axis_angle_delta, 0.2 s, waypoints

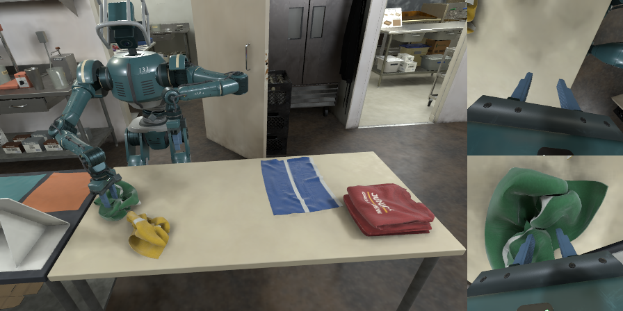R 532 -63 828, 1 0 -100, 98 -22 1, 43. L 371 213 980, 8 0 -100, -100 0 -8, 50. Base. Camera 1353 438 1524, -85 1 -53, 4 100 -5

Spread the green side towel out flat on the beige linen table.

right position: 0.0 0.0 0.0; gripper: 3.3
base: 0.0 0.0 0.0
